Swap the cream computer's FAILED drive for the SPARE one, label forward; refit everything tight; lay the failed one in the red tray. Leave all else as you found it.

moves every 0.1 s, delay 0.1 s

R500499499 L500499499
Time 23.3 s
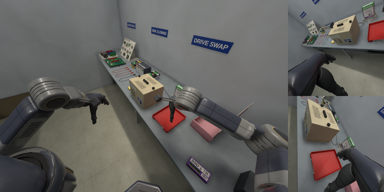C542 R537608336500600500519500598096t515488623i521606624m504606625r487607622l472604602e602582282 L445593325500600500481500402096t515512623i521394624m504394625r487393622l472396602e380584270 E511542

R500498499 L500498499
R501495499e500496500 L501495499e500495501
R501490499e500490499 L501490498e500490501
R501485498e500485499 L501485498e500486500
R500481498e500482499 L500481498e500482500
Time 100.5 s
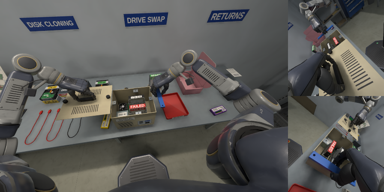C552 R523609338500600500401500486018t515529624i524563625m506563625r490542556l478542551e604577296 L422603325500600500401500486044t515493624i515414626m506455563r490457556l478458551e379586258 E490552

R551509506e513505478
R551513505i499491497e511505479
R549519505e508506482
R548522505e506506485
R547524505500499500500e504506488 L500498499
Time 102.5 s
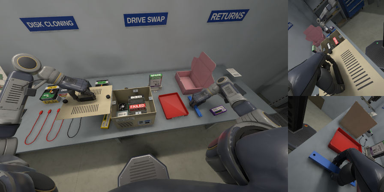C552 R596658347500600500401500484019t516529624i524563625m506563625r490542556l478542551e607590283 L422603325500600500401500486044t515493624i515414626m506455563r490457556l478458551e379586259 E490552

Rt500505499i499498499m500497499
R500501499t500499500i500501500m500501500
Rt500498500i501502500m500502500
Rt500497500i501503500m500504500
Rt500496500i500505500m500505500
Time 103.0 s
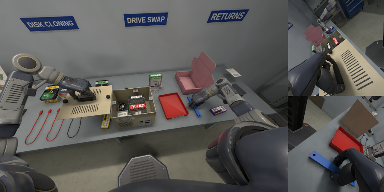C552 R596660347500600500401500484022t515527624i524564625m506564625r490542556l478542551e607591284 L422603325500600500401500486044t515493624i515414626m506455563r490457556l478458551e379586259 E490552

R500501498t500494500i500508500m500507500r500500503l501498502
Rt499494500i499508500m500507500r500499504l500499503
Rt499495500r500498507l501498506
Rt499496501i499504501r500499504l500499504
Rt500499501i500501501m500501501r500499506l501499505
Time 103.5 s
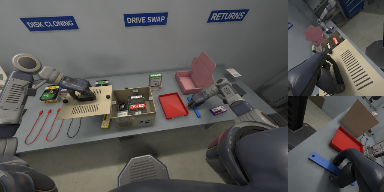C552 R596660347500600500401500484034t515522624i524571625m506572625r490541560l478540554e607591284 L422603325500600500401500486044t515493624i515414626m506455563r490457556l478458551e379586259 E490552

Rt500507499i500498500m500497499r500500503
Rt501515497i500494499m500493498r500500499l501500500
Rt502522495i499491498m499490497l500500497
Rt502516496i499491498l501500497
Rt499490502i500502501m500503502r500500502l500500502
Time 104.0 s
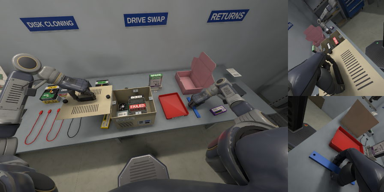C552 R596660347500600500401500484021t516532622i523568625m506568624r490541563l479539557e607591284 L422603325500600500401500486044t515493624i515414626m506455563r490457556l478458551e379586259 E490552

Rt499487502i501503501r500500502l500499502
Rt499486502m501504502l500500502
Rt499490501i501504501r500500502l500500502
R500497499t500493501
R500487499l500500501
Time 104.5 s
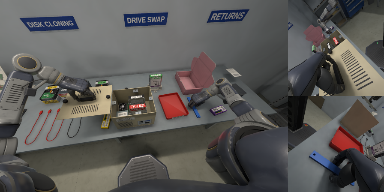C552 R596660347500600500401500484033t515521624i524570625m507570625r490541565l479539559e607591284 L422603325500600500401500486044t515493624i515414626m506455563r490457556l478458551e379586259 E490552

R499474498t500502500i499500500e508489497
R497461498t500505499i499499499m500499499e511484495
R490457497500503500500t500506499e511486491
R480460496499509499500i500499500
R471466495499514499500
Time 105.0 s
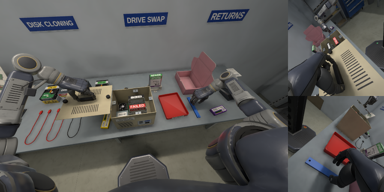C552 R594645347500600500401500486034t515521624i523571625m507571625r490541566l479539560e611585280 L422603325500600500401500486044t515493624i515414626m506455563r490457556l478458551e379586258 E490552

R464471495499517499500
R459474494499518499500e506499485
R458475493499518499500
R458475493499519499500
R458475494499519499500
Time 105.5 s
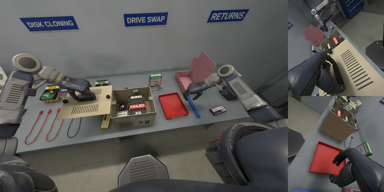C552 R574629344503600498401504516032t515523624i523571626m507570625r490541566l479539560e615584270 L422603325500600500401500486044t515493624i515414626m506455563r490457556l478458551e379586259 E490552

R458475494499519499500e502491503
R458476494498519499500e502486509
R458478493498519499500e501485513
R458480492499519499500e499485517
R457482490499519499500e496484522
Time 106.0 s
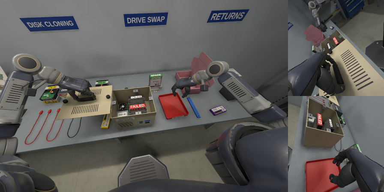C552 R551616342505600494414507550032t515523624i523570626m507570625r490541566l479539560e616579273 L422603325500600500401500486044t515493624i515414626m506455563r490457556l478458551e379586259 E490552

R456486489499519499500e493483527
R456491488499519499500e489482532
R456495486499519499500
R455498485499519499500
R455501485498519499500
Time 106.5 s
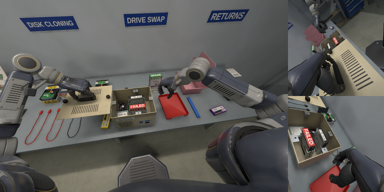C552 R527610336505599490436511576032t515523624i523570626m507570625r490541566l479539560e612570288 L422603325500600500401500486044t515493624i515414626m506455563r490457556l478458551e379586259 E490552

R455502485498519499500
R454504485499519499500e449490548
R456506485499519499500e443492543
R459509487499518499500e442499535
R464510490499515499500e448500526
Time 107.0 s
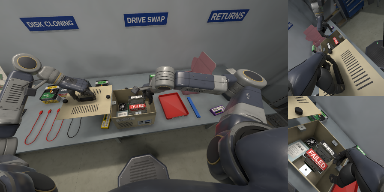C552 R502611328504599486467514593032t515523624i523570626m507570625r490541566l479539560e588564314 L422603325500600500401500486044t515493624i515414626m506455563r490457556l478458551e380586258 E490552

R473508492499512499500
R484505494500508500500
R493502497
hold
hold
